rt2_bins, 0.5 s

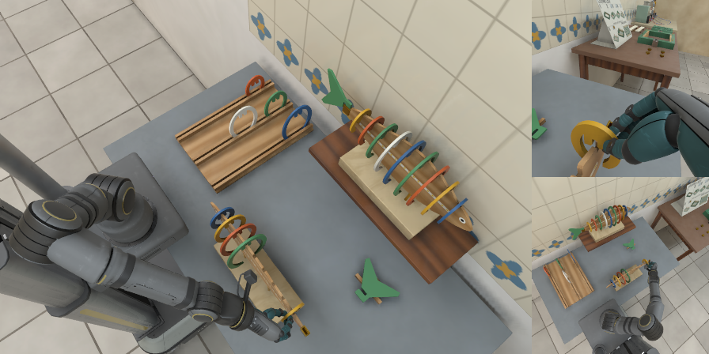R 240 -452 208, 61 -1 -79, -3 -100 -1, 2, tips 13 32 105, 18 47 105, 4 48 105. Base. Camera 152 -506 1145, 25 35 -90, 80 -60 -1

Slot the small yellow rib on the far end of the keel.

0 128 128 121 128 128 128 255 128 128 128 128 128 128 128 128 128 128 128 128
